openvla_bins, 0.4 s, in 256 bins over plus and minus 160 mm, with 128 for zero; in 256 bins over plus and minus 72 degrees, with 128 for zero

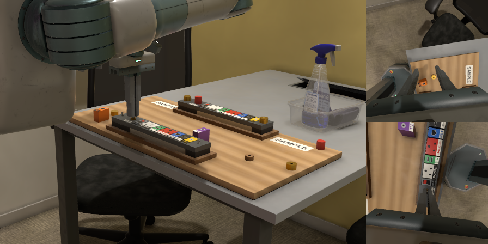R -143 -29 1446, -2 95 30, -72 20 -67, 5. L -299 -179 1627, -2 95 31, 72 -20 67, 56. Camera 497, 2 -95 -30

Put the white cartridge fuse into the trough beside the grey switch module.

128 129 128 128 128 128 80 128 128 128 128 128 128 111
